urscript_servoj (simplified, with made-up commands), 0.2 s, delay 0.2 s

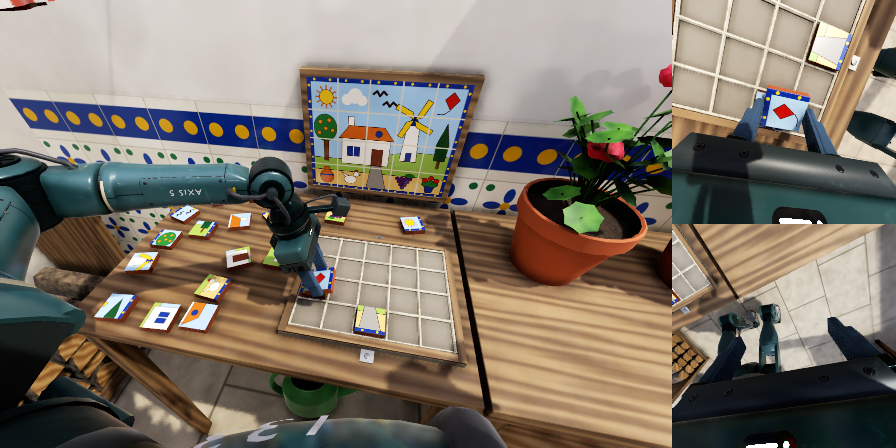R joints -9 117 32 129 -56 89 -132, 303 -286 1082, 0 0 -100, 0 -100 0, 110. L joints 77 60 -88 116 -91 69 -20, 408 187 868, 3 -30 -95, -96 -27 5, 51. Torso joints 361. Base. Head 22 41. Camera 107 31 1297, 70 28 -66, 37 -93 0
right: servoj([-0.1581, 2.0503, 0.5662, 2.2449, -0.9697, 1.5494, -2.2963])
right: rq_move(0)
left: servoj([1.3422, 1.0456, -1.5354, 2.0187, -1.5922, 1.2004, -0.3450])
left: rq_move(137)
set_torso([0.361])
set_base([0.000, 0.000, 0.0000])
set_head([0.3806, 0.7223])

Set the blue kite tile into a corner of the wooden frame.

right: servoj([-0.1571, 2.0494, 0.5662, 2.2446, -0.9687, 1.5503, -2.2967])
left: servoj([1.4271, 0.5595, -1.5696, 1.6008, -1.6238, 1.3534, -0.2936])
left: rq_move(155)
